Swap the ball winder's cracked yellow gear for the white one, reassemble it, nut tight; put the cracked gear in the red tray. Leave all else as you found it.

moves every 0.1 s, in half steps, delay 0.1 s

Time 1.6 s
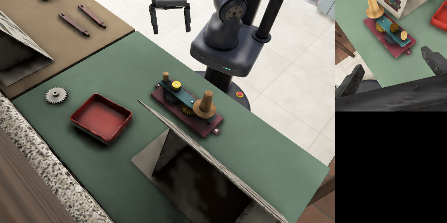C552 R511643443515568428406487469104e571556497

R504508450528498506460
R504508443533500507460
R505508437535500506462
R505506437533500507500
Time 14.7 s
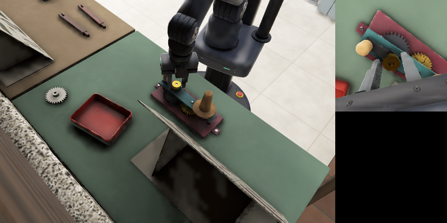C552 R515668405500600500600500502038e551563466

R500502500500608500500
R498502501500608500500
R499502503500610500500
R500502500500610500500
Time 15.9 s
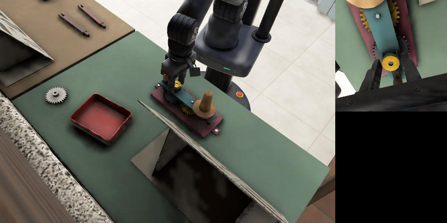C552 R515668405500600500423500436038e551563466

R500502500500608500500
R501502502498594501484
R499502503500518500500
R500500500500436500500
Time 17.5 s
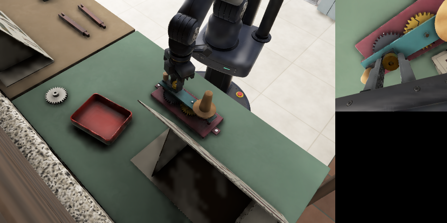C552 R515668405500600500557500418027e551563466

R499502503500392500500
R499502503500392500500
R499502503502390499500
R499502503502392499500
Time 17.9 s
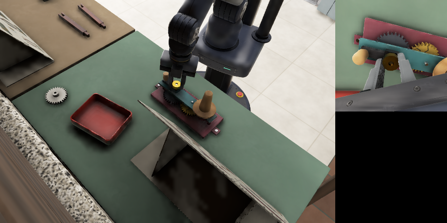C552 R515668405500600500599500486027e552563466

R499502503500392500500
R499502503500390500500
R499502503502390499500
R499502503502390499500
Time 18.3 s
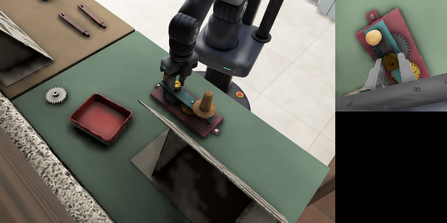C552 R515668405500600500578500562027e552563466

R499502503502392499500
R498502501502392499500
R498502501502392499500
R498502501500390500500
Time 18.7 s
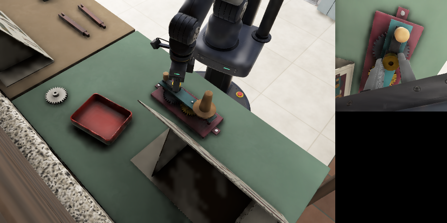C552 R515668405500600500508500600027e552563466

R498502501500390500500
R498502501500398500500
R498502501500438500500
R498502501500478500500
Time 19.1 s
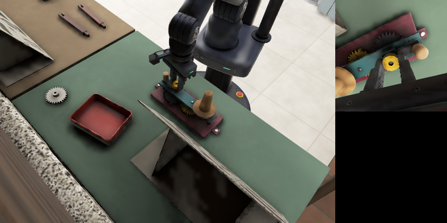C552 R515668405500600500434500575027e552563466

hold
hold
R498502501500546500511
R498502501500592500500
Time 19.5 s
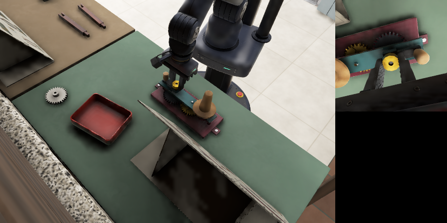C552 R515668405500600500427500568027e552563466

R500502500500610500500
R500500500500610500500
R500500500500610500500
R500502500500608500500
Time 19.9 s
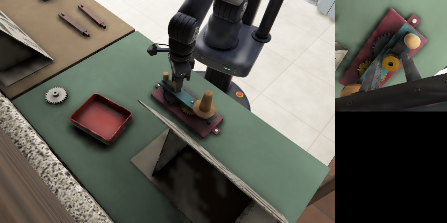C552 R515668405500600500492500600038e552563466

R500502500500608500500
R500502500500610500500
R501502502500610500500
R501502502500610500500
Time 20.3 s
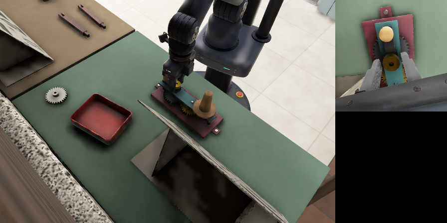C552 R515668405500600500567500574038e552563466

R500502500501610502500
R500502500502608499500
R500502500500608500500
R498502501500610500500
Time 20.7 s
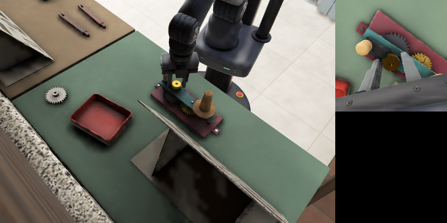C552 R515668405500600500600500502038e551563466

R501502502500608500500
R499502503500608500500
R500502500500608500500
R500502500500610500500
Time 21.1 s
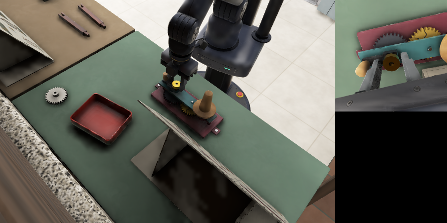C552 R515668405500600500569500428038e551563466

R500502500501610502500
R501502502501610502500
R501502502500608500500
R500500500500610500500
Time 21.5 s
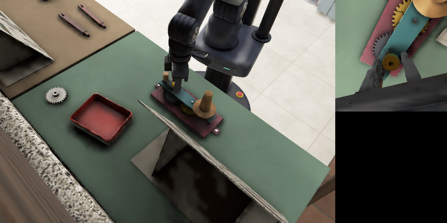C552 R515668405500600500495500400038e551563466

R500500500500608500500
R500502500500608500500
R498502501501608502500
R498502501501610502500
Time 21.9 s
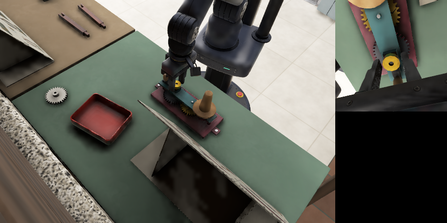C552 R515668405501600500424501436038e551563466

R501502502498610501500
R501502502498594501484
R500502500500518500500
R500502500500436500500
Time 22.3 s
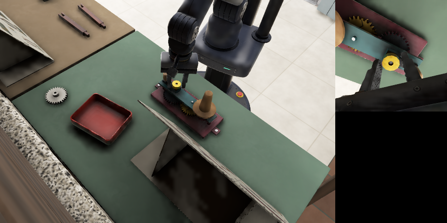C552 R515668405500600500400500508034e552563466

R500502500500398500500
R500502500500390500500
R500502500500390500494
R500502500499392498500
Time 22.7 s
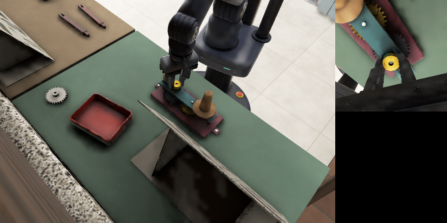C552 R515668405500600500414500449027e552563466

R500502500499390498500
R500502500500390500500
R501502502500390500500
R501502502501390497500
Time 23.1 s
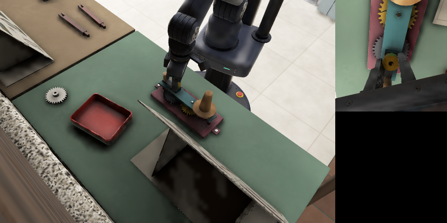C552 R515668405500600500478500402027e552563466

R501502502502390499500
R501502502500390500500
R501502502502390499500
R501502502502392499500
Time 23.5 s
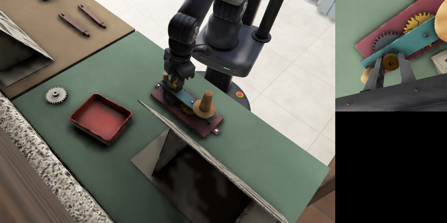C552 R515667405500600500557500418027e552563466

R499502503499390498500
R499502503500390500500
R499502503502390499500
R499502503502392499500
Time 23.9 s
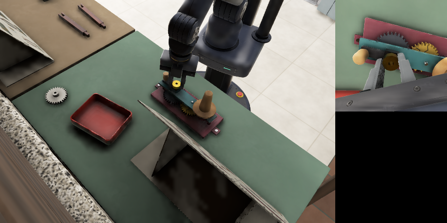C552 R515667405500600500599500486027e552563466

R499502503500390500500
R499502503500392500500
R499502503502390499500
R499502503502390499500
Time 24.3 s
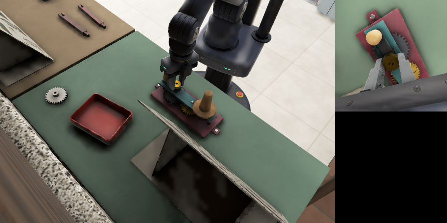C552 R515667405500600500578500562027e552563466

R499502503500392500500
R498502501500392500500
R498502501502390499500
R498502501502390499500
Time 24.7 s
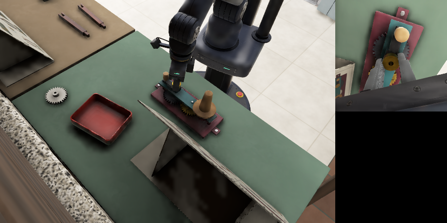C552 R515667405500600500508500600027e552563466

R498502501500392500500
R498502501500398500500
R498502501500436500500
R498502501500478500500
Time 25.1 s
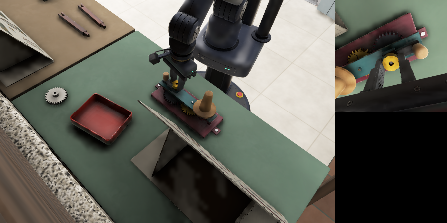C552 R515667405500600500434500575027e552563466

hold
hold
R498502501500546500511
R498502501500592500500
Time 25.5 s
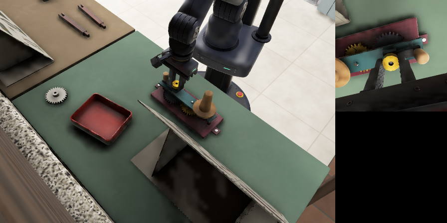C552 R515667405500600500427500568027e552563466

R500502500500610500500
R500502500500610500500
R500502500500608500500
R500500500500610500500
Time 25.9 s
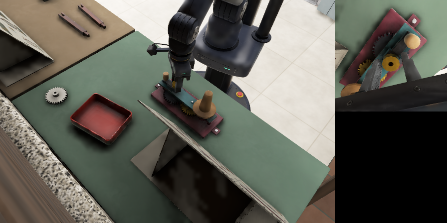C552 R515667405500600500492500600038e552563466

R500500500500608500500
R501502502501610502500
R501502502501610502500
R500502500500610500500
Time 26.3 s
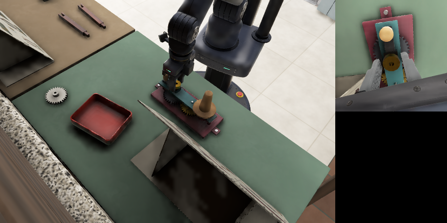C552 R515667405500600500567500574038e552563466

R498502501500610500500
R498502501500608500500
R501502502500608500500
R501502502500608500500
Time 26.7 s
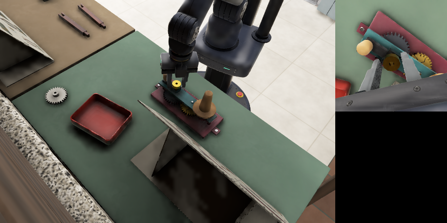C552 R515667405500600500600500501038e552563466

R500502500500610500500
R500502500500608500500
R500502500500610500500
R501502502500608500500
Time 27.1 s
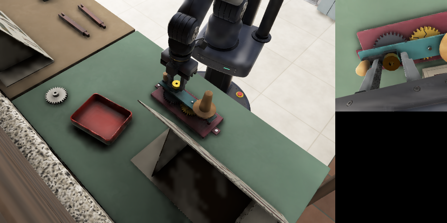C552 R515667405500600500569500428038e551563466

R501502502500608500500
R500502500501610502500
R500502500501610502500
R500502500500608500500
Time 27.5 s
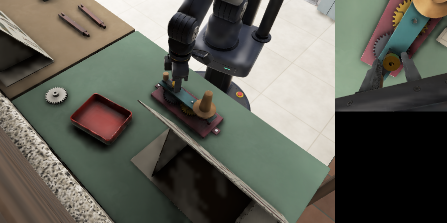C552 R515667405500600500494500400038e551563466

R498500501500608500500
R498502501500610500500
R501502502499610503500
R501502502501608502500
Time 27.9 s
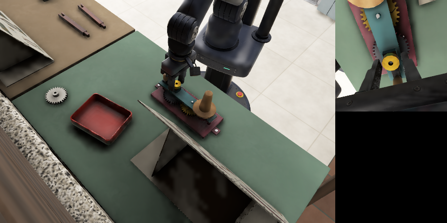C552 R515667405501600500423501436038e551563466

R500500500500608500500
R500502500500596500462
R500502500500518500500
R500502500500436500500
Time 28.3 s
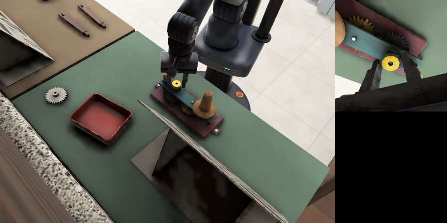C552 R515667405501600500400501508038e551563466

R500502500500398500500
R498502501500390500500
R498502501499390498500
R498502501499390498500
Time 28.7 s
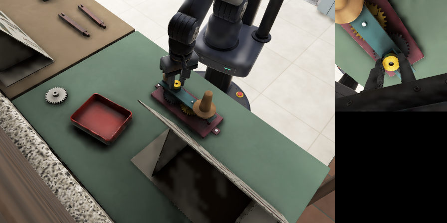C552 R515667405500600500414500449027e551563466

R499502503500390500500
R499500503500390500500
R499500503499392498500
R499500503499392498500
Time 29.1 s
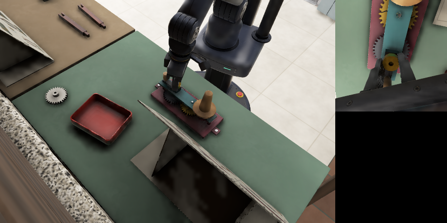C552 R515667405500600500479500402027e552563466

R499498503500390500500
R499498503500390500500
R499498503502392499500
R499496503502390499500
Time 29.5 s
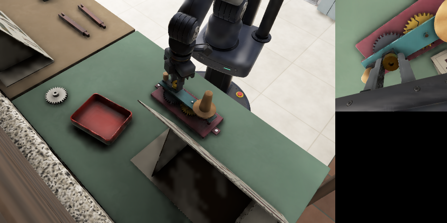C552 R515667405500600500557500418027e552563466

R499496503500390500500
R499494503500390500500
R499494503502392499500
R499494503502392499500
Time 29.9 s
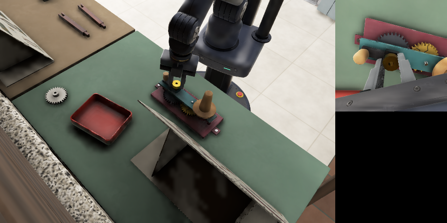C552 R515667405500600500599500486027e552563466

R498492501502392499500
R498492501499390498500
R498492501499390498500
R498492501500392500500
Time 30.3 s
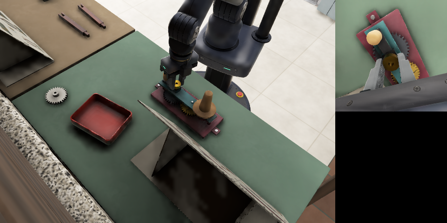C552 R515667405500600500578500563027e552563466

R498492501500392500500
R498492501500390500500
R498492501500390500500
R498492501500392500500
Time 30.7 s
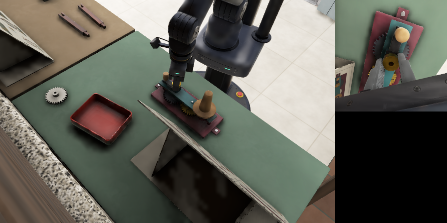C552 R515667405500600500507500600027e552563466

R499492503500390500500
R499492503500398500500
R500496500502436499500
R500502500502478499500
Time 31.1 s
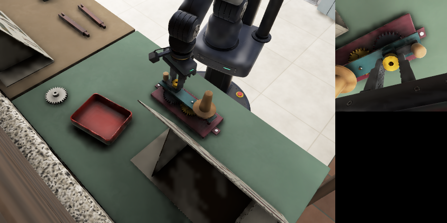C552 R515666405500600499434500575027e552562467

hold
hold
R500492500
R500484500
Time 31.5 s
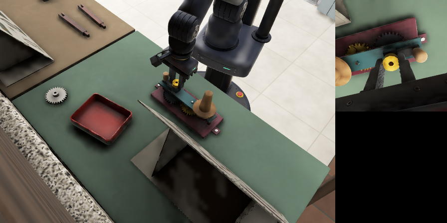C552 R515666405500600500427500568027e552563467

R501482502
R501486502
R500492500
hold
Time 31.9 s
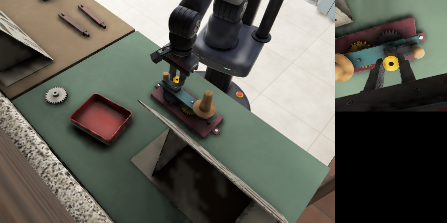C552 R515662405500600500427500568027e553562468

hold
hold
R493490519500504500500
R486482537500510500500
R476482560500516500500
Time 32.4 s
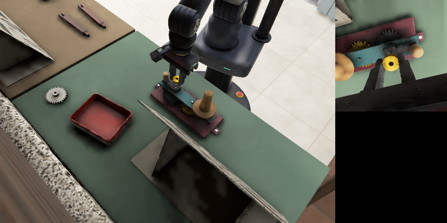C552 R515661406500600500428500569027e553562470

R469490579500522500500
R465500591500524500500
R463514595500526500500
R469544579501526502500
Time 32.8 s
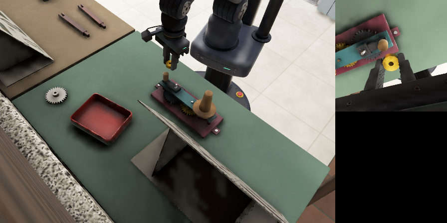C552 R508658422500600500439501579027e555559479

R476572560501524502500
R486584537501522502500
R494584520500520500500
R498568508500516500500
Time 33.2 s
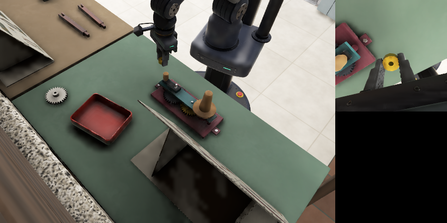C552 R503672436500600500455500589027e551559480

R499552503500510500500
R498536501500506500500
R500524500
R500512500
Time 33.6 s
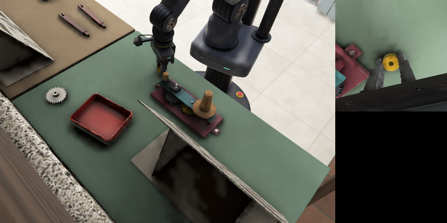C552 R503683437500600500463500593027e545562474

hold
hold
R500502500
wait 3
R500502500500500500514
hold
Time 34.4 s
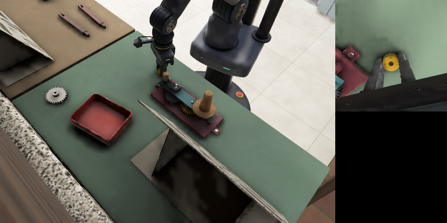C552 R503685437500600500463500593027e544563474

hold
hold
R500494500
R500476500499502503500
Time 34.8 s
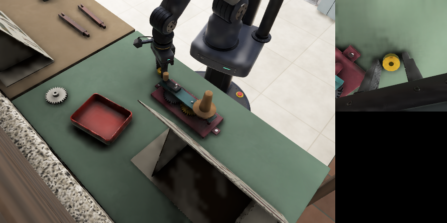C552 R503684437500600500463500593041e544563474

R499456498496506509500
R497438495495510518500
R497426488493516523494
R499420472491520527500
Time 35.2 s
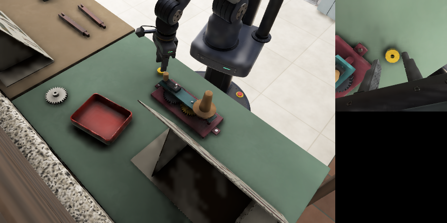C552 R502673436491600497468500595041e551559480

R503428456490520530500
R506440439490520530500
R509456428489518528500
R509472428490518525500
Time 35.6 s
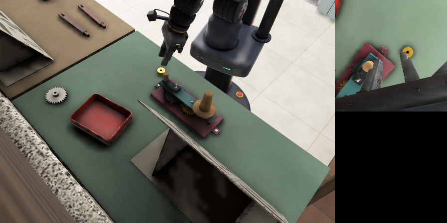C552 R503658425469595493483502599035e562557487

R507490441492516521500
R505510464495512515500
R501518483496506509500
R498512494
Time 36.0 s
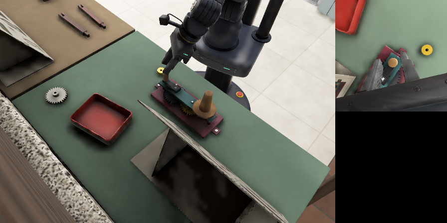C552 R505657414456589493493504600035e562557482

hold
hold
R501516502
R502532499
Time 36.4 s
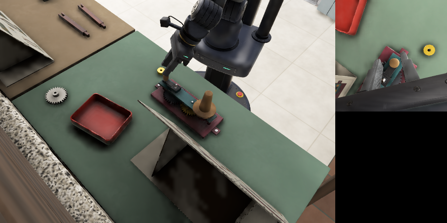C552 R505658414455589492493505600035e562558481

R502540499
R500540500
R500532500
R500524500
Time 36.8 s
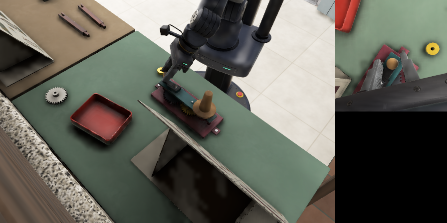C552 R505666413455589492493505600035e560559476

R501512502
hold
hold
R500502500500502500465
hold
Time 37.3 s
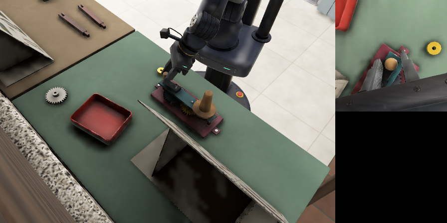C552 R505668414455589492493505600035e559559475

hold
hold
hold
hold
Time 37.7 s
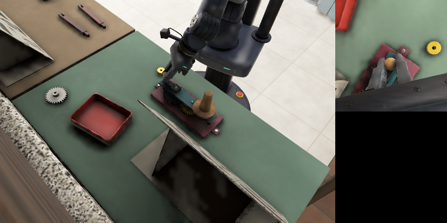C552 R505668413455589493493505600018e559559474

hold
R498494501
R498484501
R501474502
R501472502
R500474500
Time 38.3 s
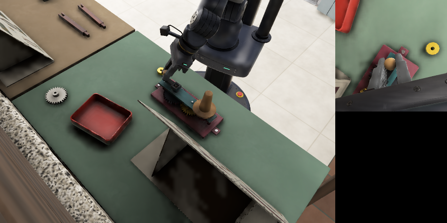C552 R505664414455589493494505600018e560559477

R500478500
R500486500
hold
hold
